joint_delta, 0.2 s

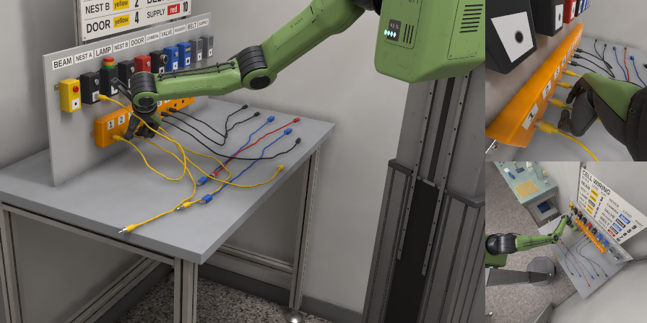R joints 21 40 54 -86 140, 417 -635 69, 31 -30 -90, -85 -51 -12, 7, tips 18 31 106, 18 63 107, 6 43 74, -10 40 66. Torso joints 853. Base. Camera 1031 769 676, -53 -75 -40, -83 56 6

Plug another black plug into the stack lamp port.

R500500500500500496t500505500i500496500m500500499r500500500 B500500500
